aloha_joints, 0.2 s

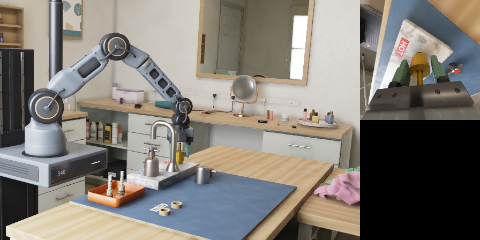R joints -49 41 94 0 45 99, 386 378 82, 1 0 -100, 76 65 1, 48. Torso joints 524. Base. Camera 1169 -1075 470, -47 87 -15, 87 48 5
[-0.859, 0.715, 1.632, -0.001, 0.788, 1.721, 0.51, 0.524, 0.000, 0.000, 0.000]

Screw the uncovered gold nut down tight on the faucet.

[-0.859, 0.716, 1.630, -0.008, 0.793, 1.317, 0.51, 0.524, 0.000, 0.000, 0.000]
